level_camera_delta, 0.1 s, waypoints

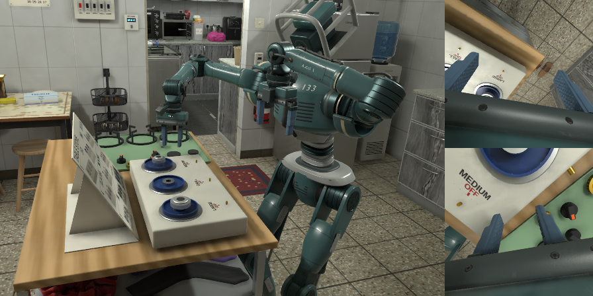R -170 509 1394, -1 99 -11, -98 1 19, 48. L 166 335 1103, 0 100 0, 62 0 -79, 110. Base. Camera 632, 1 35 94, 100 -4 0

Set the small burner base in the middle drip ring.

R470520610502500500500 L500500500500500500500 B500500500
